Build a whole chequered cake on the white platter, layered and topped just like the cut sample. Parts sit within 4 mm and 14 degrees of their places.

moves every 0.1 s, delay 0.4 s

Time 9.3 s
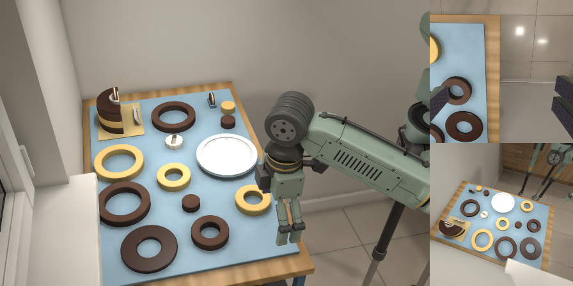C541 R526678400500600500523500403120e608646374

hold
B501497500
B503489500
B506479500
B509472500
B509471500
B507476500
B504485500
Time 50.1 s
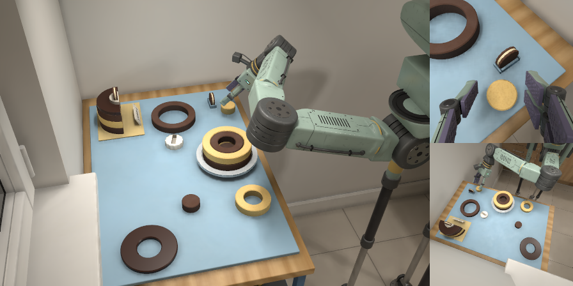C541 R506716555444579525541500591060e526662450

R500511500
R500512500
R500510500
R500508500500500500477
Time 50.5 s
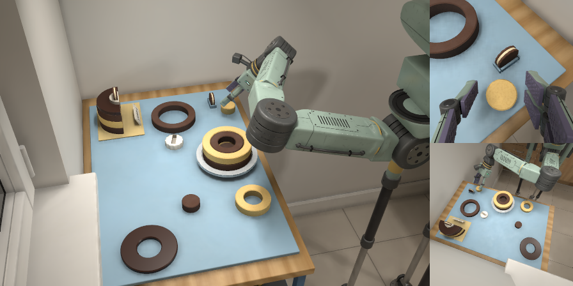C541 R506717555444579525541500591060e526662450

R500505500
hold
hold
hold
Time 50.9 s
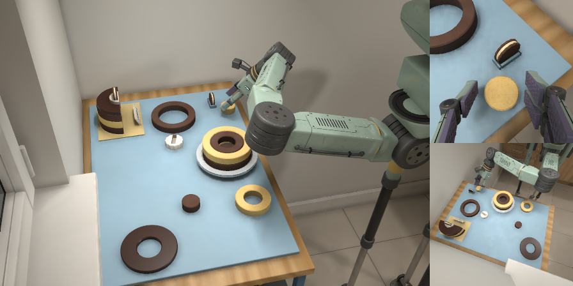C541 R506721555444579525541500591060e525665451

hold
hold
hold
hold
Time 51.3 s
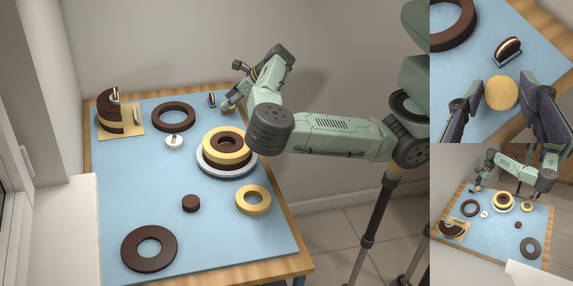C541 R506722555444579525541500591044e525665451

hold
hold
hold
hold
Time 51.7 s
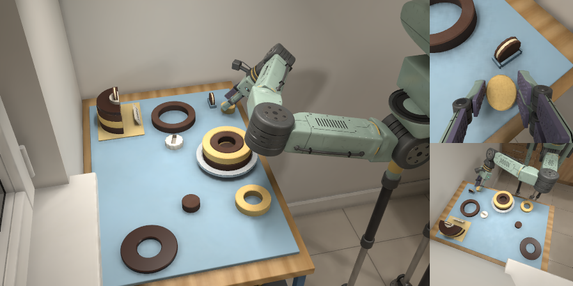C541 R506722555444579525541500591040e525665451

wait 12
R500490498
R500478493501498500500e505486492
R499468479501496500500
R498465465500495500500
R497467454499494500500
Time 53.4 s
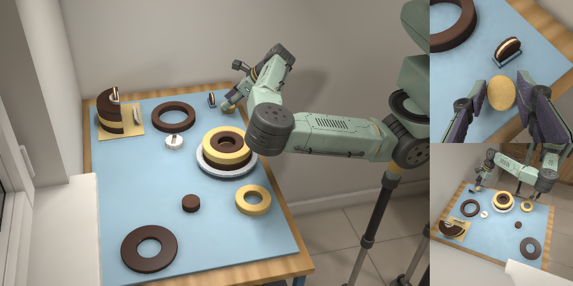C541 R506722555444579525541500591039e526664450

R498471448500494500500
R498477446500494500500
R497482443500493500500e527495451
R497487442499493500500
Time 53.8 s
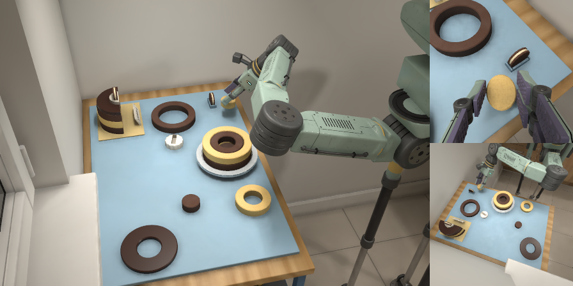C541 R506708544443579523536500593039e531657439

R497492443499493500500
R498500444499494499500
R498507450500494499500
R498512465500496500500e523511472
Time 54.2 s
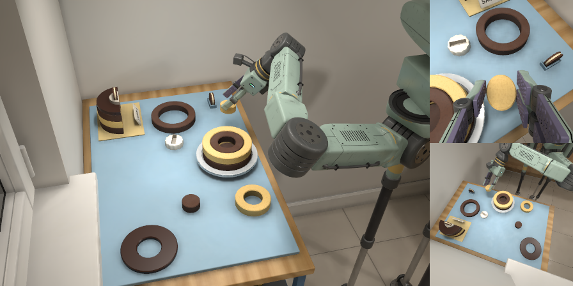C541 R505699522440578518528499596039e542656418

R499513481499498500500
R500510491
R500503498500499500500
R500500500
